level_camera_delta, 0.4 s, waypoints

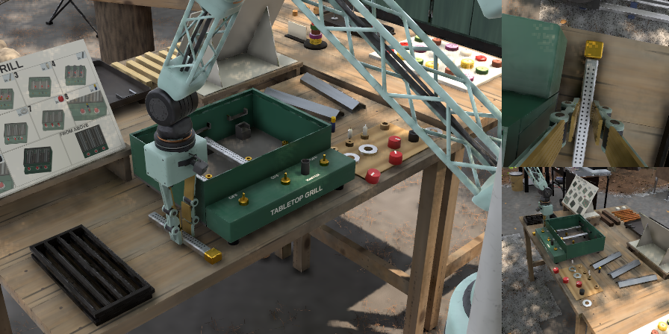R -179 1016 1413, 0 100 0, -73 0 -69, 23. Base. Camera 1043, -1 51 86, 100 2 0

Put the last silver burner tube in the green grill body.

R509342515500500500477
